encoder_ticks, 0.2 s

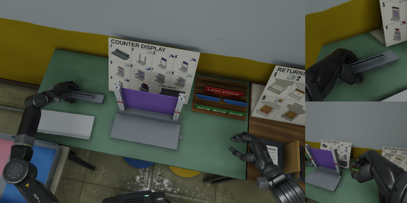R joints 149 95 -72 122 106 -79 60, 390 -337 325, 35 56 -75, 93 -25 25, 18, tips 15 30 124, 21 64 126, 3 64 125, -12 65 122, -28 67 110. L joints 104 49 -92 53 124 -48 -11, 724 343 12, 1 -44 -90, -98 15 -8, 58, tips 15 -10 125, 21 -84 126, 4 -83 125, -12 -84 122, -28 -86 109. Torso joints 111. Base. Camera 224 -33 1163, 37 -2 -93, -2 -100 2
3741,3132,1224,3438,3253,1145,2726,18,15,30,124,21,64,126,3,64,125,-12,65,122,-28,67,110,3236,2611,999,2654,3463,1504,1920,58,15,-10,125,21,-84,126,4,-83,125,-12,-84,122,-28,-86,109,111,0,0,2048

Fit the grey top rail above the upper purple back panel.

3740,3132,1224,3437,3253,1145,2726,19,15,30,124,21,64,126,4,64,125,-12,65,122,-28,67,110,3236,2609,998,2652,3463,1502,1920,39,15,-26,125,21,-72,126,4,-73,125,-12,-83,122,-28,-86,109,111,0,0,2048
